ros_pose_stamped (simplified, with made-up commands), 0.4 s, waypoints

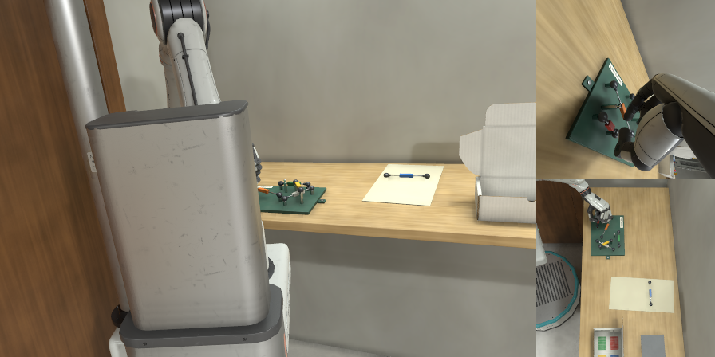R 542 6 50, -25 -51 -83, 88 -48 3, 5, tips 23 47 154, 25 85 157, 9 63 93, -14 60 82, -31 58 74. Camera -706 -171 496, 94 10 -31, 7 -99 -11
pose: {position: {x: 0.5417, y: 0.0061, z: 0.0503}, orientation: {x: 0.824, y: 0.484, z: -0.246, w: 0.163}}
gripper: {position: 0.0052}
thumb: {thumb_x: 0.0228, thumb_y: 0.0472, thumb_z: 0.1544}
index: {index_x: 0.0254, index_y: 0.0848, index_z: 0.1568}
middle: {middle_x: 0.0094, middle_y: 0.0626, middle_z: 0.0928}
ring: {ring_x: -0.0142, ring_y: 0.0598, ring_z: 0.0819}
little: {little_x: -0.0310, little_y: 0.0580, little_z: 0.0742}

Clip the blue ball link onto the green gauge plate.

pose: {position: {x: 0.5674, y: -0.0895, z: 0.0720}, orientation: {x: 0.836, y: 0.478, z: -0.227, w: 0.145}}
gripper: {position: 0.0085}
thumb: {thumb_x: 0.0241, thumb_y: 0.0457, thumb_z: 0.1544}
index: {index_x: 0.0252, index_y: 0.0875, index_z: 0.1565}
middle: {middle_x: 0.0089, middle_y: 0.0629, middle_z: 0.1011}
ring: {ring_x: -0.0141, ring_y: 0.0582, ring_z: 0.0909}
little: {little_x: -0.0301, little_y: 0.0562, little_z: 0.0804}
